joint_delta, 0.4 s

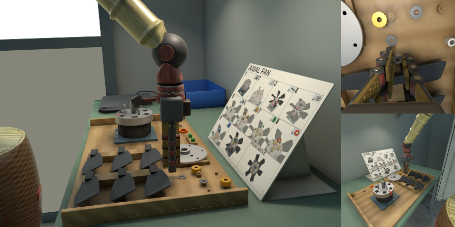R joints 24 21 27 87 0 45 -14, 577 -243 59, -1 1 -100, -18 -98 0, 13. Torso joints 146. Base. Camera 416 -909 387, 23 93 -28, 97 -24 -3

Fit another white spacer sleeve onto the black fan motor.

R438431492545497532534498 B500500500
